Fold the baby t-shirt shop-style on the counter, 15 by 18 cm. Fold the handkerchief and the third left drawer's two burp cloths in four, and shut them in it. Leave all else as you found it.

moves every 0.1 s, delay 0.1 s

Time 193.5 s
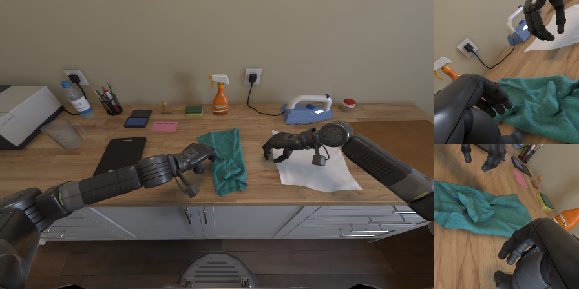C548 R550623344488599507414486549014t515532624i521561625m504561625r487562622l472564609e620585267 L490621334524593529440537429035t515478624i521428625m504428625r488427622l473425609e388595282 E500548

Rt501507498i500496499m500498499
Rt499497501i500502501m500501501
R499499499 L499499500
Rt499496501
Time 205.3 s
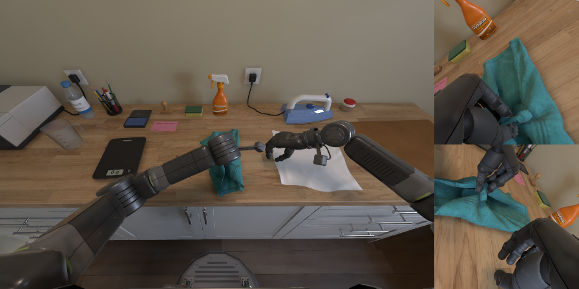C548 R551623345488599507414486550014t515532624i521561626m504562626r487562622l472564609e620584267 L503625344506600501506500400001t514465625i517448626m505450626r488453622l472451609e429605297 E500548

L476493499500502491500
L475495498501503491500e466502487
L475497498501503491500
L475498498500503491500
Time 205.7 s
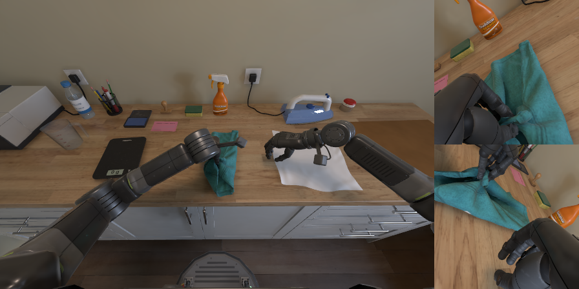C548 R551623345488599507414486550014t515532624i521561626m504562626r487562622l472564609e620584267 L495623344518598501503500400001t514465625i517448626m505450626r488453622l472451609e416606292 E500548

L475499499500503491500
L476500499500503491500
L476504499500502491500
L477507498500502491500
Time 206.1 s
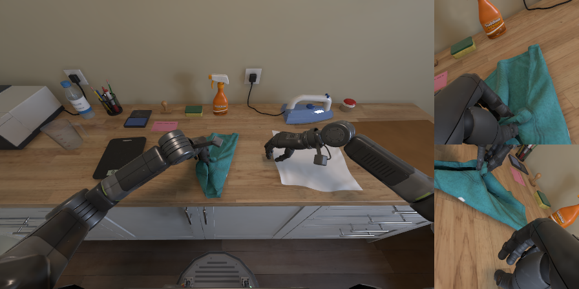C548 R551623345488599507414486550014t515532624i521561626m504562626r487562622l472564609e621584267 L486623344530596500499500400001t514465625i517448626m505450626r488453622l472451609e404607284 E500548

L478509498500502492500
R499499499 L480509499500502493500
L484508499500502494500
L489506499500501495500
